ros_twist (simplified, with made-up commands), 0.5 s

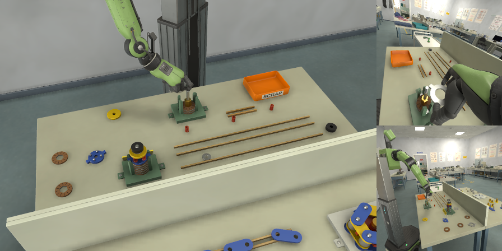R 176 -454 950, -1 32 -95, 100 6 1, 32, tips 15 15 110, 16 78 108, 7 45 64, -10 42 57. Base. Camera 745 -1225 1749, -39 57 -72, 83 56 -1

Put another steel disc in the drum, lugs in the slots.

twist: {linear: {x: 0.025, y: 0.006, z: -0.001}, angular: {x: -0.01, y: -0.05, z: -0.03}}
gripper: {position: 0.016}
thumb: {thumb_x: 0.000, thumb_y: 0.000, thumb_z: 0.000}
index: {index_x: 0.000, index_y: 0.000, index_z: 0.000}
middle: {middle_x: 0.000, middle_y: 0.000, middle_z: 0.000}
ring: {ring_x: 0.000, ring_y: 0.000, ring_z: 0.000}
cmd_vel: {linear: {x: 0.000, y: 0.000}, angular: {z: -0.002}}
